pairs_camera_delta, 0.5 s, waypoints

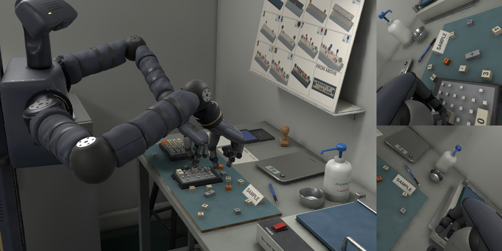R 90 98 1320, -8 94 33, 90 -7 43, 12, tips 15 28 124, 15 66 126, 6 43 74, -10 40 66, -21 39 60. L 24 124 1699, -1 93 37, -91 -16 38, 0, tips 15 -41 125, 16 -52 126, 6 -43 74, -10 -40 66, -22 -39 59. Base. Camera 793, 1 -93 -36

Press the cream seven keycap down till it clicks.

R: position x=+0 y=+0 z=+0 rotation rx=+0.8 ry=+0.2 rz=+0.2 grip=-1 thumb thumb_x=+0 thumb_y=+0 thumb_z=+0 index index_x=+0 index_y=+0 index_z=+0 middle middle_x=+0 middle_y=+0 middle_z=+0 ring ring_x=+0 ring_y=+0 ring_z=+0 little little_x=+0 little_y=+0 little_z=+0 | L: position x=+0 y=+5 z=+3 rotation rx=+0.0 ry=-0.2 rz=+0.0 thumb thumb_x=+1 thumb_y=-6 thumb_z=-2 index index_x=+1 index_y=+6 index_z=-2 middle middle_x=+1 middle_y=+0 middle_z=-5 ring ring_x=+0 ring_y=-1 ring_z=-5 little little_x=+0 little_y=-1 little_z=-4 | base forward=+0 left=+0 turn_left=+0.0
